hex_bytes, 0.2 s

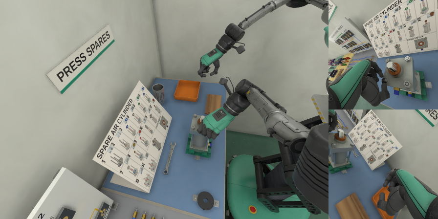R 173 500 657, 0 100 -1, -98 0 -18, 8, tips 17 30 106, 18 64 108, 6 44 74, -10 40 66, -21 39 60. L 130 548 353, 0 100 0, 94 0 34, 8, tips 17 -30 106, 18 -63 108, 6 -43 74, -9 -40 65, -22 -40 59. Base. Camera 729, -7 74 67, 100 10 0

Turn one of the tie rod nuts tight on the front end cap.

800800800800800800EA780080080080080080080080080080080080080080080080080A80080180167CECF7F77F27FE8008117FA80080080080080080080B80D7FF800800800
